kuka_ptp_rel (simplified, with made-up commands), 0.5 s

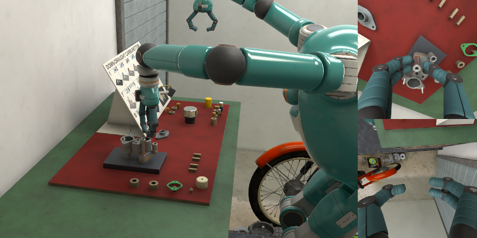R joints 112 85 -60 57 90 -113 -2, 540 -526 298, 1 0 -100, 100 1 1, 42, tips 0 -30 129, 12 29 130, -12 29 130. L joints 115 61 -88 81 -79 82 166, 592 211 115, 0 0 -100, -53 85 0, 21, tips 0 20 145, 12 -18 146, -12 -19 147. Torso joints 392. Base. Camera 304 1259 610, 17 -91 -39, -98 -19 2

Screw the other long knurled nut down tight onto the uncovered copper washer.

R: GRIP(42.0)
L: PTP_REL {A1 -1.65, A2 0.40, A3 2.59, A4 0.38, A5 -1.48, A6 1.29, A7 -35.92}
L: GRIP(15.0)
L: SET_thumb({thumb_x 0.0, thumb_y -5.2, thumb_z -1.0})
L: SET_index({index_x 0.0, index_y 4.1, index_z -0.4})
L: SET_middle({middle_x 0.0, middle_y 6.7, middle_z -1.2})
